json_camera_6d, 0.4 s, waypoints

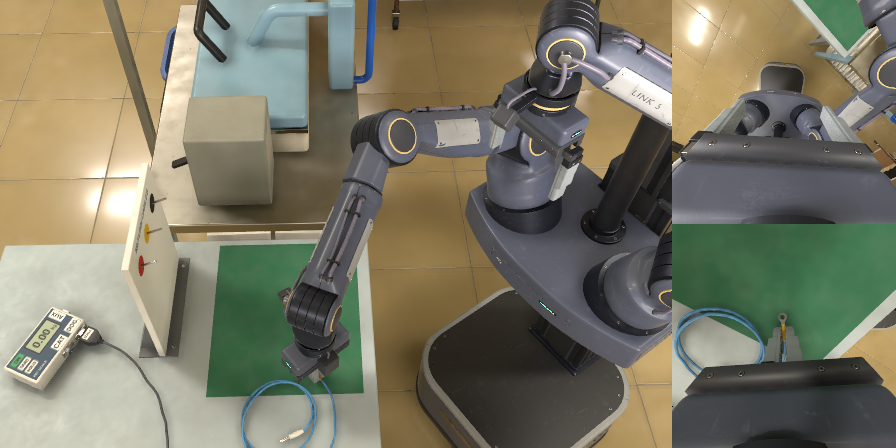R -34 266 1234, 0 60 80, 78 -50 38, 5. L 269 -85 975, 0 61 80, -57 -65 50, 110. Camera 2017, 0 -61 -79
{"right": {"position": [-0.034, 0.266, 1.234], "rotation": [-0.631, -0.619, 0.468, 0.776, -0.502, 0.381], "gripper": 0.005}, "left": {"position": [0.269, -0.085, 0.975], "rotation": [-0.819, 0.457, -0.346, -0.573, -0.651, 0.498], "gripper": 0.110}}

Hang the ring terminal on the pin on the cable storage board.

{"right": {"position": [-0.038, 0.229, 1.190], "rotation": [-0.638, -0.620, 0.456, 0.770, -0.501, 0.395], "gripper": 0.000}, "left": {"position": [0.269, -0.085, 0.975], "rotation": [-0.819, 0.456, -0.347, -0.573, -0.651, 0.498], "gripper": 0.110}}
